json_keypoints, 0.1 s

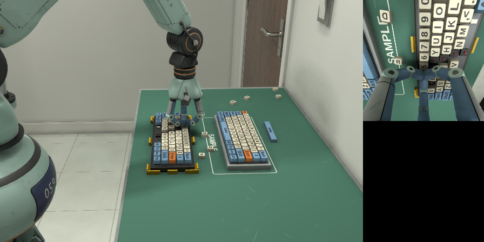R 423 265 37, 0 1 -100, -87 49 0, 0, tips 0 -8 132, 7 4 132, -6 4 132. Base. Camera 379 -752 540, 3 90 -43, 100 -4 0
{"arm": {"points": [422.7, 264.0, 156.8, 431.6, 259.8, 36.7, 414.2, 269.5, 36.8], "thumb": [0.0, -7.7, 131.7], "index": [7.3, 3.8, 131.8], "middle": [-6.5, 4.3, 131.7]}, "base": [0.0, 0.0, 0.000]}

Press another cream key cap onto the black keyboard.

{"arm": {"points": [422.6, 264.0, 152.6, 431.1, 259.0, 32.6, 413.7, 269.0, 32.6], "thumb": [0.0, 0.2, 127.7], "index": [-3.7, -2.1, 125.8], "middle": [3.3, -1.7, 125.7]}, "base": [0.1, 0.0, 0.000]}
